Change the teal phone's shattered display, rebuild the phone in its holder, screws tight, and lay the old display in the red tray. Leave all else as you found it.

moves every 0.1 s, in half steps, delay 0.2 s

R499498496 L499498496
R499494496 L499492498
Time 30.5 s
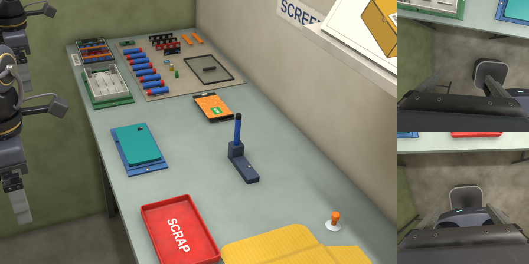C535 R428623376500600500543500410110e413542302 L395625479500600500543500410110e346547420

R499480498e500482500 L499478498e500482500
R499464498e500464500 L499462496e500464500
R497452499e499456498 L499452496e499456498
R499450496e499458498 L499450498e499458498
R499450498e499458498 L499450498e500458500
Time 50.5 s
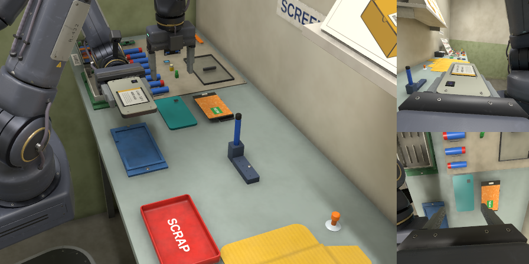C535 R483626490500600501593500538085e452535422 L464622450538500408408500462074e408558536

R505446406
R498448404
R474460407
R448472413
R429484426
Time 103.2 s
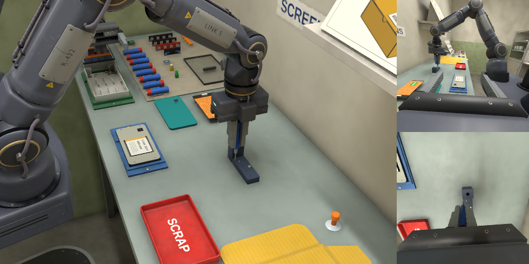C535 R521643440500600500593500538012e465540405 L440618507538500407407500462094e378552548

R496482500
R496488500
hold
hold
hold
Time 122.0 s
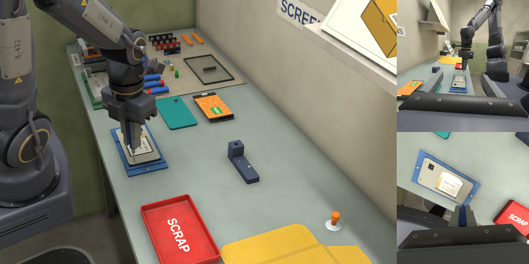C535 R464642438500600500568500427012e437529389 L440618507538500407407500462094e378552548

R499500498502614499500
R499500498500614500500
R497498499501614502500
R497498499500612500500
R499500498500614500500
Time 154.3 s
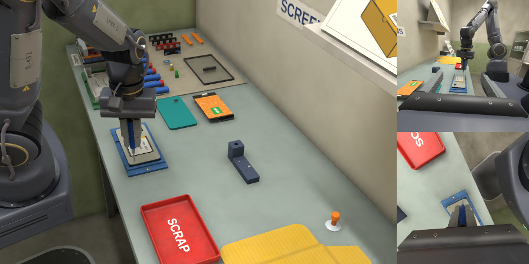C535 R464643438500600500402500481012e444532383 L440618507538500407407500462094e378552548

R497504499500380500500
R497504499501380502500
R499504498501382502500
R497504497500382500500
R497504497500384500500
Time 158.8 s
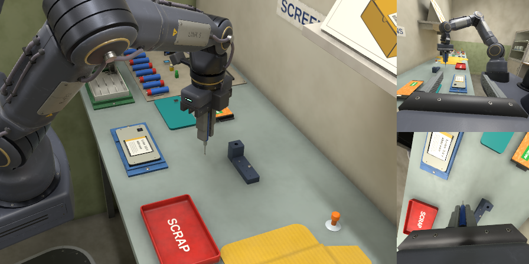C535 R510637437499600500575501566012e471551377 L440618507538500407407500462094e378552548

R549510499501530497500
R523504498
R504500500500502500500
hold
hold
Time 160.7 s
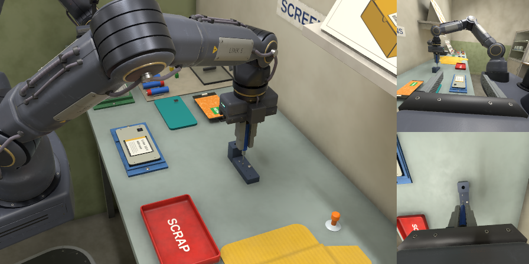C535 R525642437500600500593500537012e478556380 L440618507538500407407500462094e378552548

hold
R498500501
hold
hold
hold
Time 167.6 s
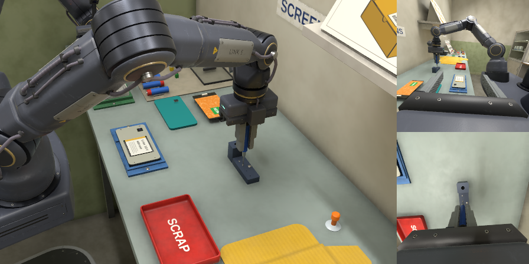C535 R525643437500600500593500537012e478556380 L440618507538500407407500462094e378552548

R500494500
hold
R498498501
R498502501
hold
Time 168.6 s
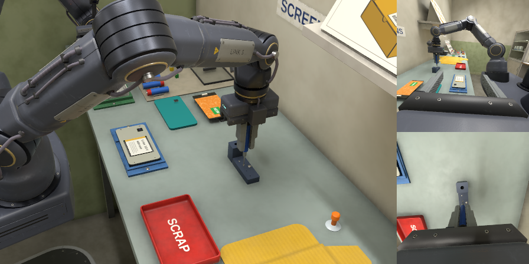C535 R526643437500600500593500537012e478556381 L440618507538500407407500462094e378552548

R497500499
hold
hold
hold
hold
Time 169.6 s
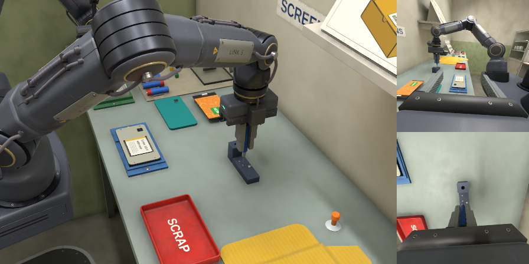C535 R525643437500600500593500537012e478556380 L440618507538500407407500462094e378552548

R498498501
hold
hold
hold
hold
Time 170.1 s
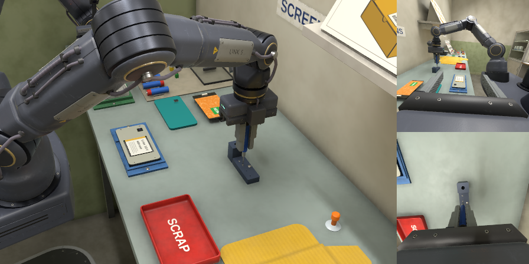C535 R525643437500600500593500537012e478556381 L440618507538500407407500462094e378552548

hold
hold
R496498501
hold
hold
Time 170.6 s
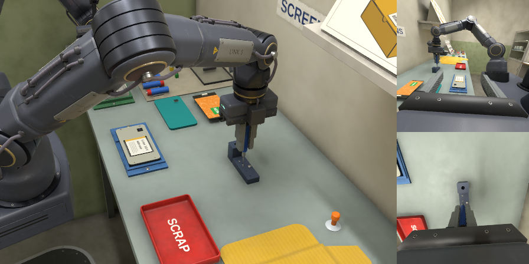C535 R525643437500600500593500537012e478556381 L440618507538500407407500462094e378552548

R499500498
hold
hold
R499500498
R499500496
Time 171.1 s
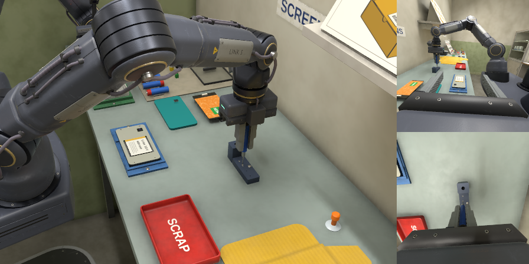C535 R525643437500600500593500537012e478556381 L440618507538500407407500462094e378552548

hold
R499498498e502506495
hold
hold
hold
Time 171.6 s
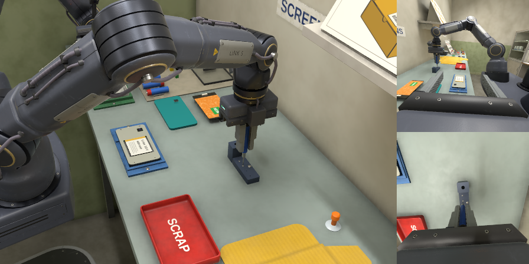C535 R525643436500600500593500537012e478557380 L440618507538500407407500462094e378552548

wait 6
R497500499
R497502499
R496500500
R495498498
R492498497
R490498495
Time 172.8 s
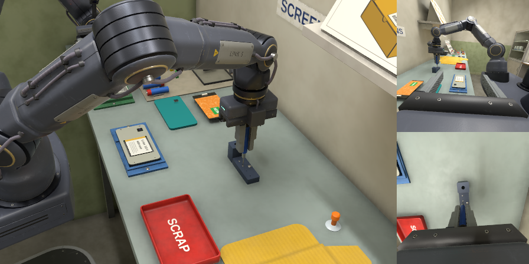C535 R525643437500600500593500537012e478557380 L440618507538500407407500462094e378552548

R490498495
R490498497
R490496497
R492494497
R494490496
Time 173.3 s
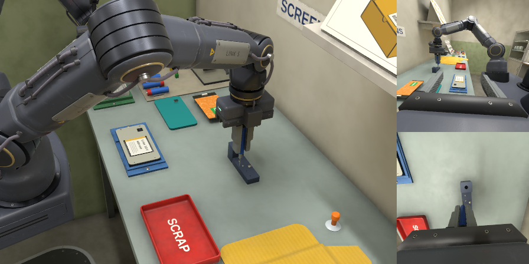C535 R523643436500600500593500537012e477555379 L440618507538500407407500462094e378552548

R495486498
R495484498
R496482500
R497488499
hold
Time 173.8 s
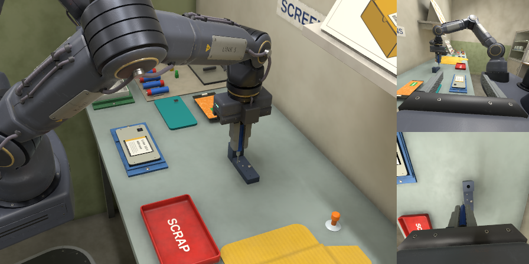C535 R522640435500600500593500537012e475554379 L440618507538500407407500462094e378552548

hold
hold
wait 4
R486494508500520500500
R472488517500544500500
R459488526499566498500
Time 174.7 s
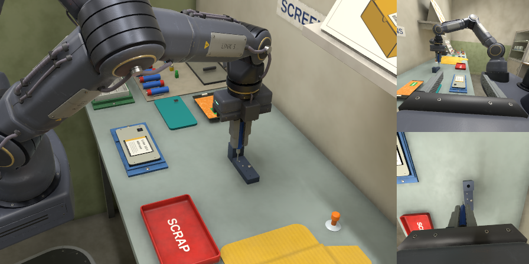C535 R521639436500600500595500532012e474553379 L440618507538500407407500462094e378552548

R448490532500584500500
R442494535500594500500e482476522
R441498537500598500500
R439500538500602500500
R438498540503604501500
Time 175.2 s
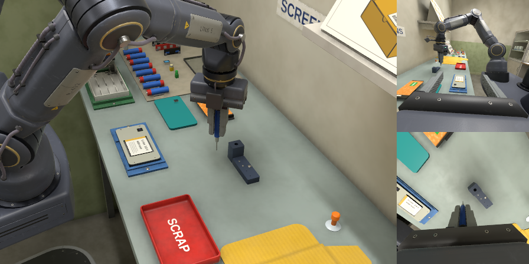C535 R507638445500600500589499455012e469545385 L440618507538500407407500462094e378552548

R440498540502602499500
R439498538500602500500
R441498537501600502500e488488526
R439498538501604502500e490490525
R441498537500602500500e488488530
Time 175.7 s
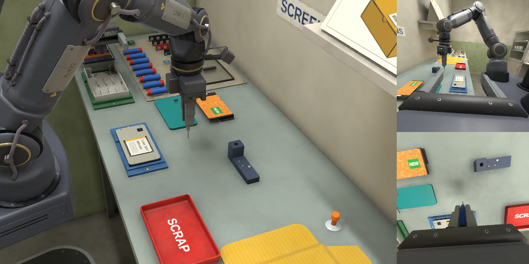C535 R491638456500600500513500401012e463540393 L440618507538500407407500462094e378552548

R438498539500604500500e487486533
R439500538500602500500e487488533
R438502539502602499500e486490535
R438504539502594499500
R438508539500586500500
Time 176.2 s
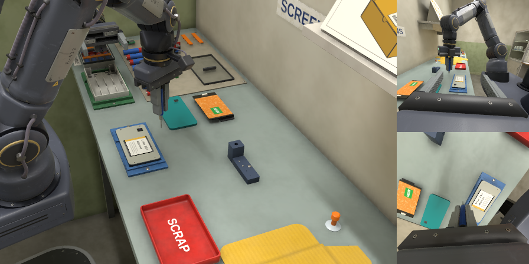C535 R474638467500600500426500433012e459536402 L440618507538500407407500462094e378552548

R450510532501564502500
R464508522501542502500
R480504510500520500500
R494500502502506499500
R499498498
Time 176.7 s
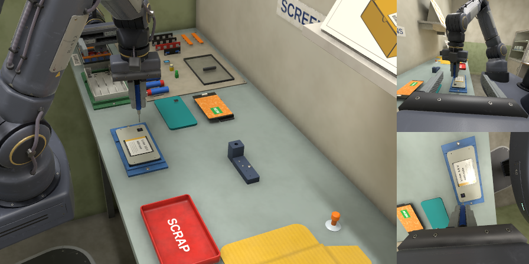C535 R462640474500600499402500479012e457535411 L440618508538500407407500462094e378552548

R499498498500500500500
hold
hold
hold
hold
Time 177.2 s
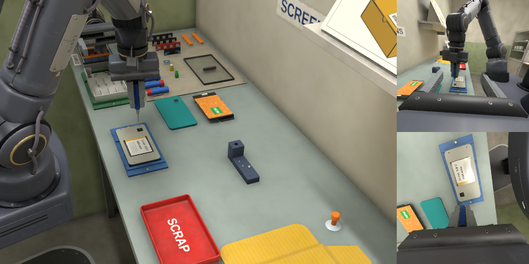C535 R462640474500600500402500480012e457535411 L440618507538500407407500462094e378552548

hold
hold
hold
R501500497
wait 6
R499504496
R499508498
R499510498
R499510498
R499510498
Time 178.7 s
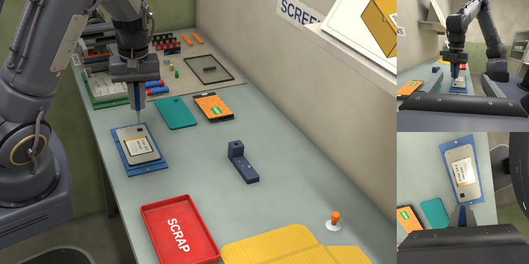C535 R463641474500600500402500480012e458536412 L440618507538500407407500462094e378552548

R499508498500492500500
R499504498500452500500
R499504498500410500500e525514493
R499504498500390500500
R499504496500386500500
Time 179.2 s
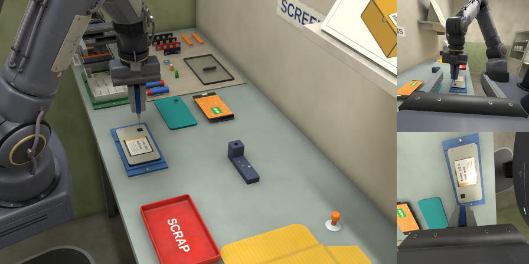C535 R463643474500600500410500457012e460537412 L440618507538500407407500462094e378552548

R499504496500388500500
R499504496500386500500e530520489
R499504496500386500500
R499504496500384500500
R499504496498386501500
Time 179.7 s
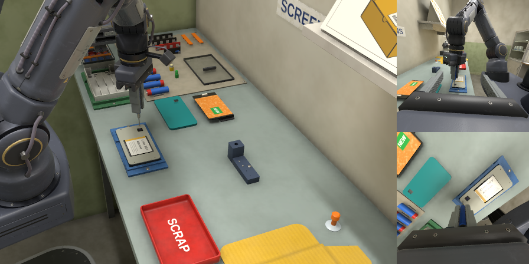C535 R463643474501600500494500400012e467541409 L440618508538500407407500462094e378552548

R499504498498388501500e533526492
R499504496500386500500
R499504496500388500500
R499504496500386500500e531530492
R499504498498386501500
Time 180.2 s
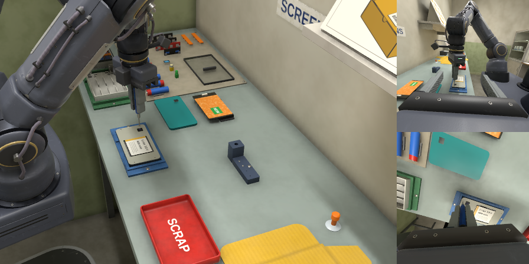C535 R463643474500600501585500447012e473547406 L440618507538500407407500462094e378552548

R499504498498386501500
R499504496500388500500e531534492
R499504496500388500500
R499504496500384500500
R499504498500384500500e532540494
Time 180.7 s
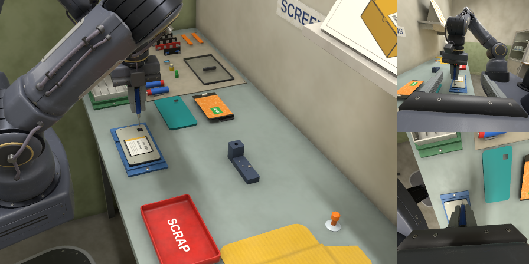C535 R463643474500600500588500548012e481555404 L440618507538500407407500462094e378552548

R499504498500384500500
R499504498500386500500
R499504498500394500500e525540497
R499504498500432500500
hold
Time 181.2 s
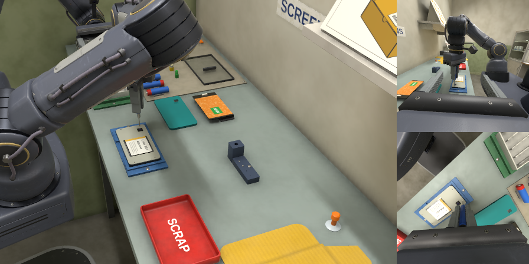C535 R463643474500600500499500600012e488564403 L440618507538500407407500462094e378552548

hold
hold
R499500496500498500500
R499498496500506500500
R499496498500548500500
R499496498500590500500e482472503
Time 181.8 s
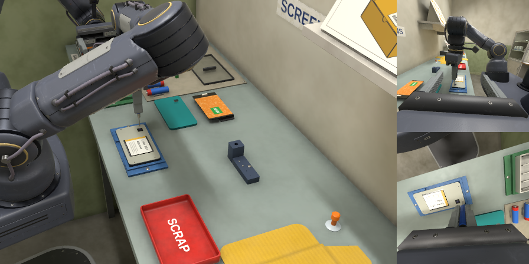C535 R463643474500600500480500598012e489565402 L440618507538500407407500462094e378552548

R499498496500606500500
R499498498500612500500
R497498499500612500500e477468507
R497498499500614500500
R499500498500612500500
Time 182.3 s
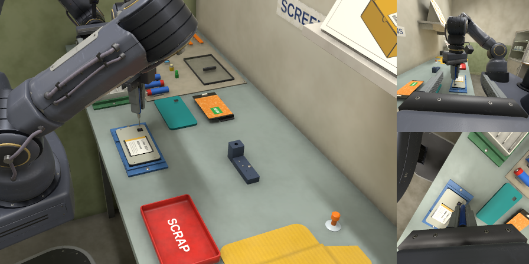C535 R463642474500600500563500578012e482556403 L440618507538500407407500462094e378552548

R499498498500610500500e475472507
R499498498500612500500
R499500498500614500500
R497498499500612500500e478478508
R497498499500612500500
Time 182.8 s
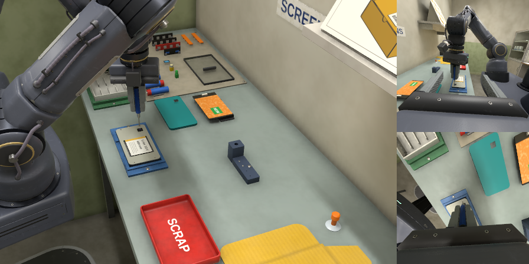C535 R463643474500600500598500482012e474547406 L440618507538500407407500462094e378552548

R499500498500612500500
R499498498502614499500
R499498498502612499500e478484508
R499498498500610500500
R499500498500612500500
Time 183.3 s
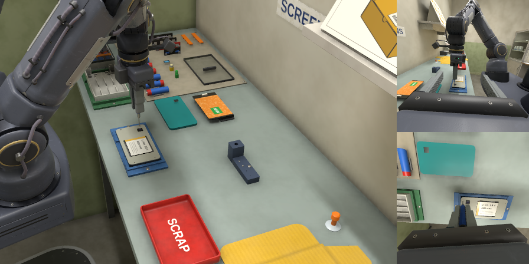C535 R463642474500600500531500405012e467542408 L440618507538500407407500462094e378552548

R497498499500614500500
R497498499500614500500e480488510
R499498498502612499500
R499500498502610499500
R499500498500604500500
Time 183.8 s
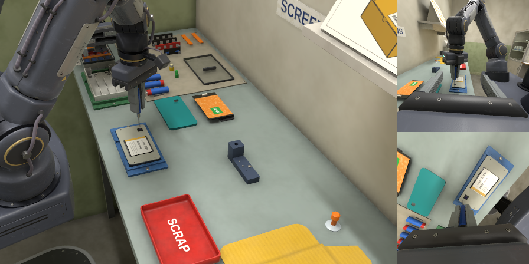C535 R463642474500600500432500427012e461537411 L440618507538500407407500462094e378552548

R500502500500566500500
R499506498500514500500
R499504496500456500500e518510497
R499504498500410500500
R499504498500388500500
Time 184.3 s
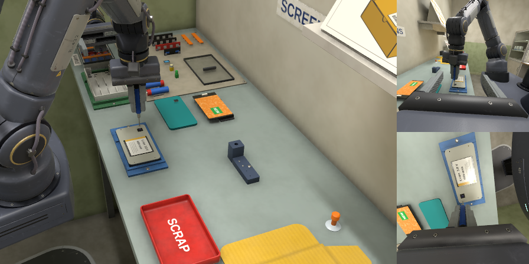C535 R463643474500600500404500473012e459536412 L440618507538500407407500462094e378552548

R499504496500386500500
R499504496500384500500e529520491
R499504496500384500500
R499504496500384500500
R499504496500386500500e531524492
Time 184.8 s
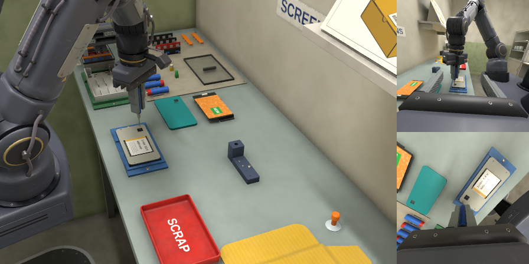C535 R463643474500600500474500404012e465540409 L440618508538500407407500462094e378552548

R499504496498386501500
R499504496498384501500
R499504496500384500500e531528492
R499504496500384500500
R499504496500386500500
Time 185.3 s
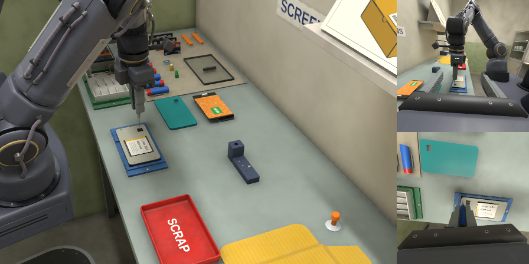C535 R463643474500600500572500430012e472546406 L440618508538500407407500462094e378552548

R499504496498384501500e532534494
R499504496497384499500
R499506496500384500500
R499506496500386500500e534538494
R499504496500384500500
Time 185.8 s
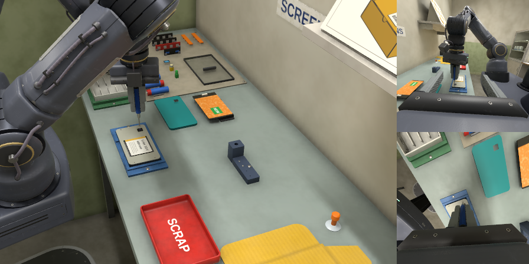C535 R463643474501600500596499529012e479553404 L440618508538500407407500462094e378552548

R499504498498384501500
R499506498498386501500e532542499
R499506498500384500500
R499506496501394502500e526542496
R499506498500432500500
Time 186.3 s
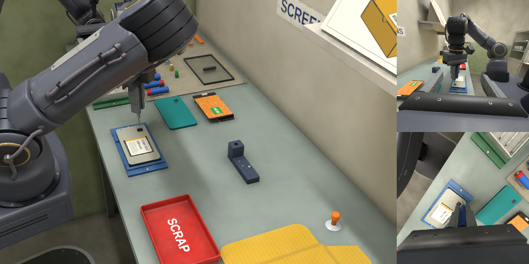C535 R463643474500600500520500598012e487562403 L440618507538500407407500462094e378552548

R499506498500476500500
hold
hold
R499500496
R499496496500506500500
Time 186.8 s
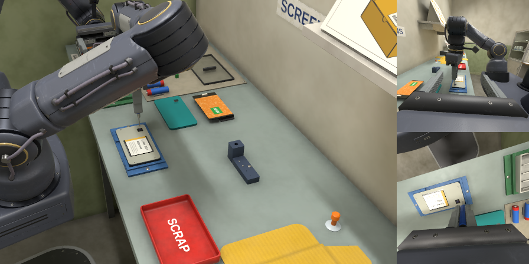C535 R463643474500600500480500598012e489565403 L440618507538500407407500462094e378552548

R499496498500544500500
R499496498500588500500e483474500
R499498498500608500500
R499498498500614500500
R499498498500612500500e476468505
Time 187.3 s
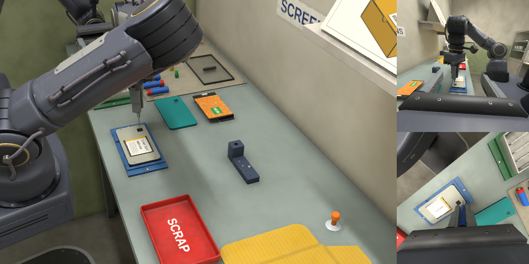C535 R463642474500600500535500594012e485560403 L440618507538500407407500462094e378552547

R499498498500612500500
R499498498500610500500
R497498499502612499500e475472507
R497498499502614499500
R499500498500614500500
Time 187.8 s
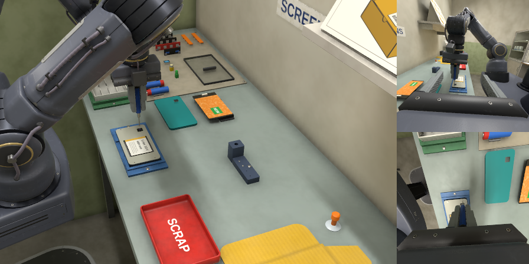C535 R463642474500600500599500515012e478551404 L440618507538500407407500462094e378552548

R499500498500612500500e476478511
R499498498500612500500
R497498499500612500500
R497498499500610500500e478482508
R499498498500612500500
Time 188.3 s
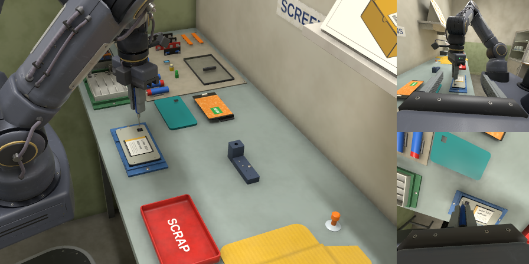C535 R463642474500600500560500420012e470544407 L440618507538500407407500462094e378552548

R499498498500614500500
R498498501502612499500
R499500498502614499500e480486510
R499500498500610500500
R499500498500610500500
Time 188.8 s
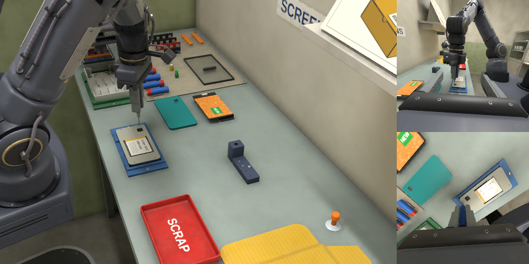C535 R463642474500600500458500409012e463539409 L440618507538500407407500462094e378552548

R497498499500614500500
R499498498500604500500e481492507
R499502498502566499500
R499506498500514500500
R499504498500456500500
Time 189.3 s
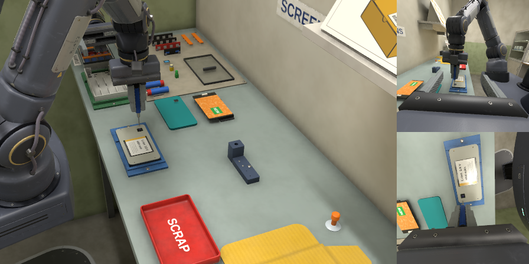C535 R463643474500600500402500478012e458536412 L440618508538500407407500462094e378552547

R499504498500408500500
R499504496500388500500
R499504496500384500500e531518491
R499504496500386500500
R499504496500384500500
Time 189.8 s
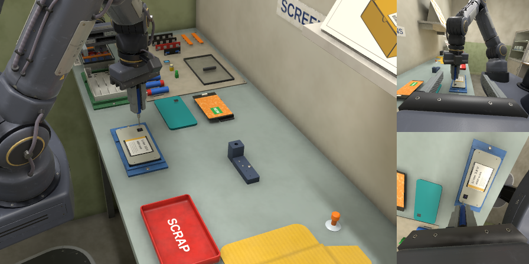C535 R463643474500600500444500417012e462538410 L440618507538500407407500462094e378552548

R499504496500386500500e531522492
R499504496498386501500
R499504496498386501500
R499504496500386500500
R499504496500386500500e531528492
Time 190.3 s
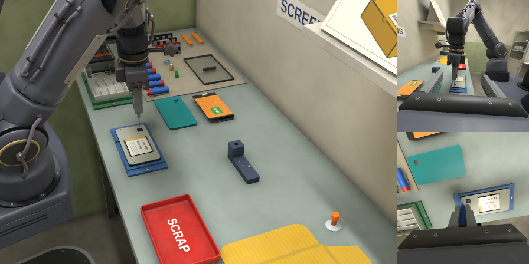C535 R463643474500600500547500412012e469543407 L440618508538500407407500462094e378552548

R499504496498386501500
R499504496498386501500
R499504496500386500500e533534492
R499504496500384500500
R499504496500386500500
